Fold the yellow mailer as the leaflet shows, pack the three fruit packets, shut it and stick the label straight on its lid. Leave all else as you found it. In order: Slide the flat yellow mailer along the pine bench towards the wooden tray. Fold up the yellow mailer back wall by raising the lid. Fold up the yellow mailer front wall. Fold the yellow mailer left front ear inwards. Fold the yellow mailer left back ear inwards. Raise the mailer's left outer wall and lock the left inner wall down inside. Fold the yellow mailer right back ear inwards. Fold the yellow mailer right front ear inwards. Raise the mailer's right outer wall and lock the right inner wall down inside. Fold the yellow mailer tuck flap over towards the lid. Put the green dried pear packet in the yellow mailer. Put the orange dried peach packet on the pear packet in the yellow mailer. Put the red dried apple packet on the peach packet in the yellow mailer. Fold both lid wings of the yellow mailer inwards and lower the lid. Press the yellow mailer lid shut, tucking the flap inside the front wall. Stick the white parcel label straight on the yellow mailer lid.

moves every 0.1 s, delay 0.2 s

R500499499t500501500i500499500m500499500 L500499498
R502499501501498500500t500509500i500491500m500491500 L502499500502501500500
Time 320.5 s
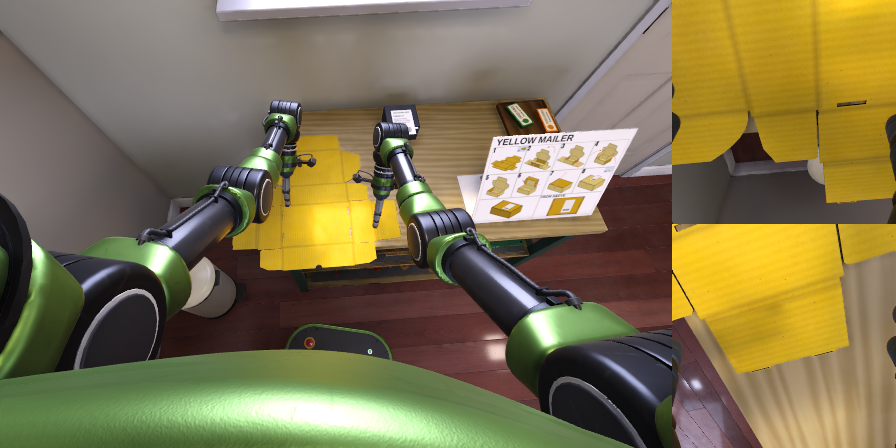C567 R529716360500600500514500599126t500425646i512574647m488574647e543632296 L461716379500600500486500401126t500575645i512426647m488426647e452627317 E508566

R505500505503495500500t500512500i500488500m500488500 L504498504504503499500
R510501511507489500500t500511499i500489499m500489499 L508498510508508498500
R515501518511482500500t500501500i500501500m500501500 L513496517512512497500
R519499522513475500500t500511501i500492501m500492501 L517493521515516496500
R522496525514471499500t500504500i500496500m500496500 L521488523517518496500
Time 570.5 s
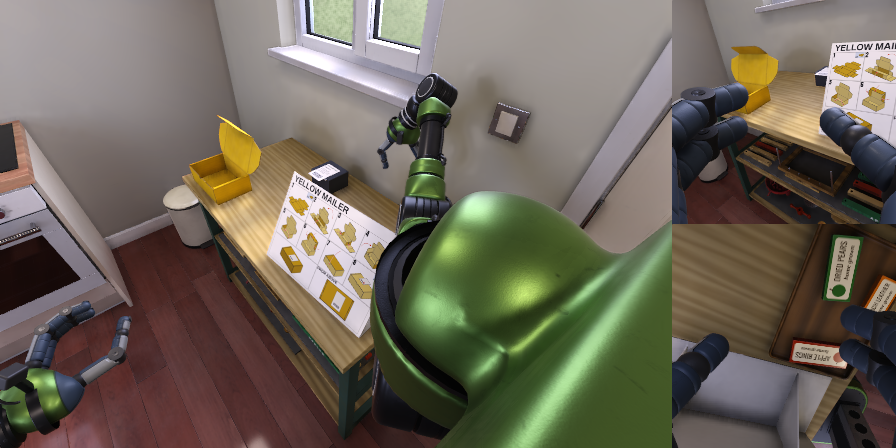C543 R550630445502600507593501462070t500456645i512543647m488543646e546611357 L403614314518498598595526483045t500532646i512470647m488470647e428658212 E448542

R537569483506508499500
R531571495505511492500
R528568505504513488500
R523556509503512486500
R517541508502510488500
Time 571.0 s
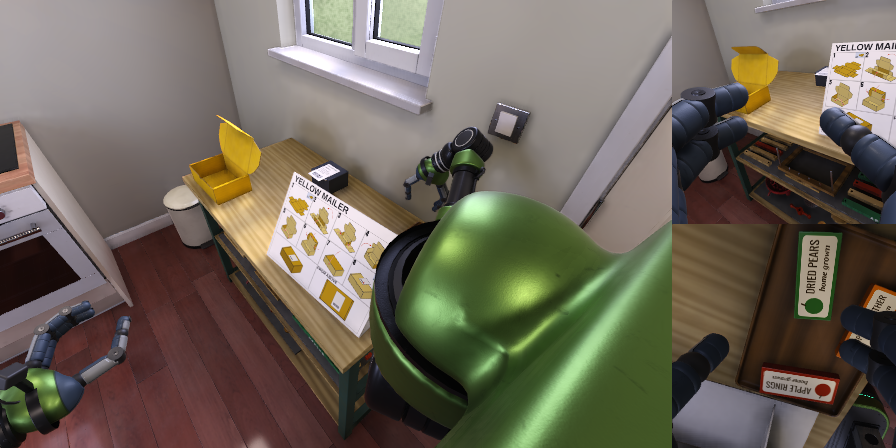C543 R567656438500599515589507455070t500456645i512543647m488543646e550628345 L403614314518498598595526483045t500532646i512470647m488470647e428658212 E448542

R511522505501506491500
R505510502
hold
hold
hold
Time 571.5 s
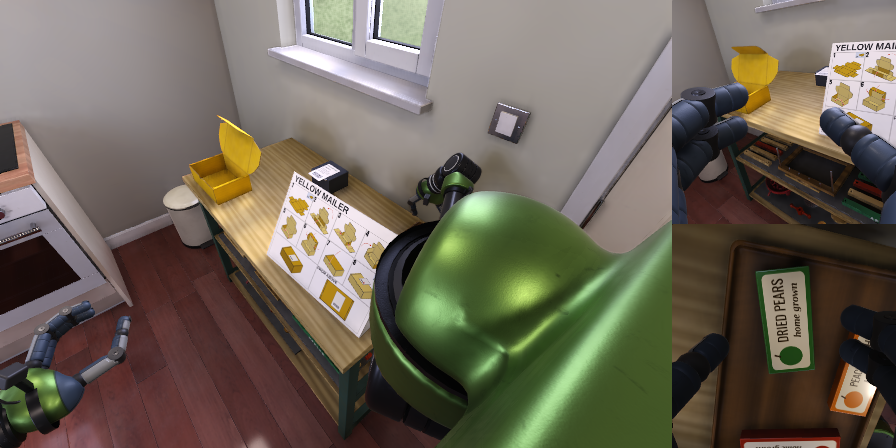C543 R573670441514598515584496446070t500456645i512543647m488543646e548630344 L403614314518498598595526483045t500532646i512470647m488470647e428658212 E448542

hold
hold
hold
R499498498
hold
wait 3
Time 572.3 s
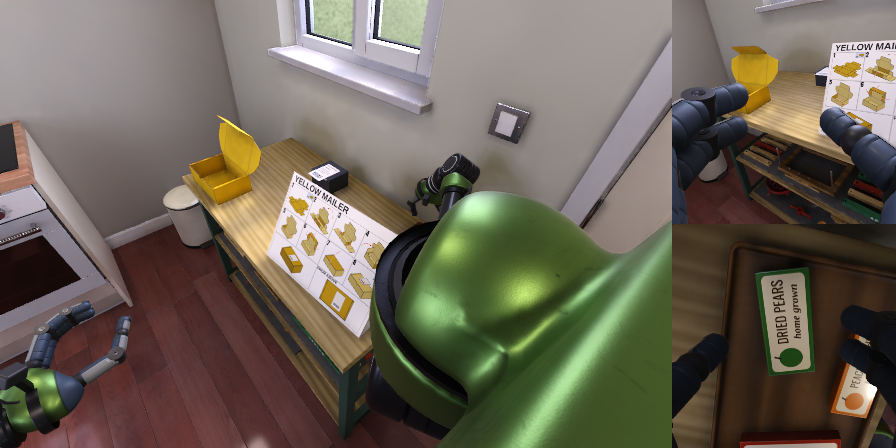C543 R573670441515598515584496446070t500456645i512543647m488543646e548630344 L403614314518498598595526483045t500532646i512470647m488470647e428658212 E448542

R501503498t500503500i500498500m500498500
R501509497t500514499i500490499m500490499
R501519496t500504500i500497500m500497500
R502527495t500515498i500488499m500488499
R502533494t500496501i500501501m500501501
R502535494
R501533494t500492501i500505500
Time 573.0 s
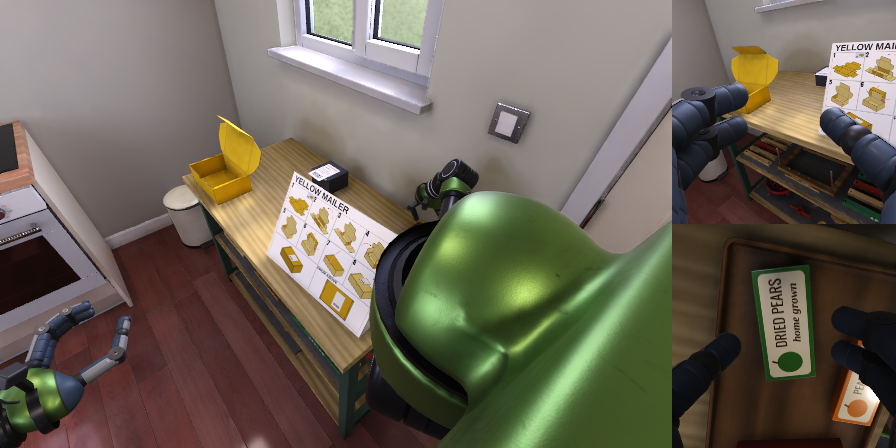C543 R573676440515598515584496446049t500468644i512534646m488534646e548632342 L403614314518498598595526483045t500532646i512470647m488470647e428658212 E448542

R501529496
R501524497
R500520498
R500514499
R500509499
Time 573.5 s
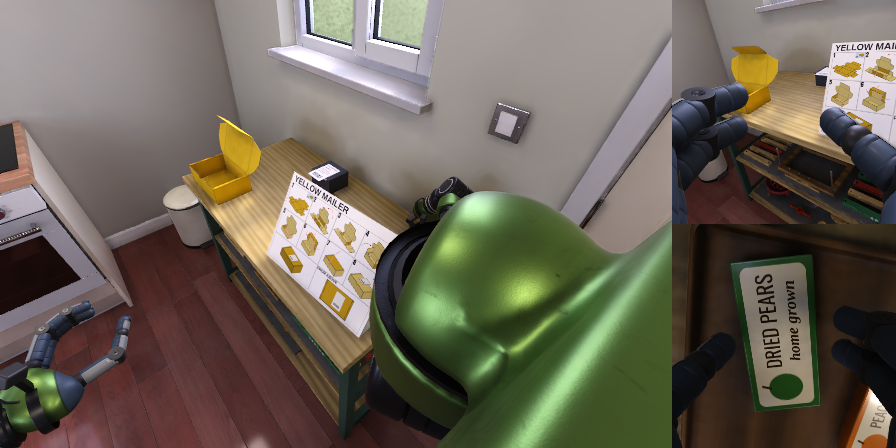C543 R574689439515598515584496446061t500460646i512538646m488538647e547634340 L403614314518498598595526483045t500532646i512470647m488470647e428658212 E448542

hold
hold
hold
Rt500504500i500496500m500496500
Rt500505500i500495500m500495500
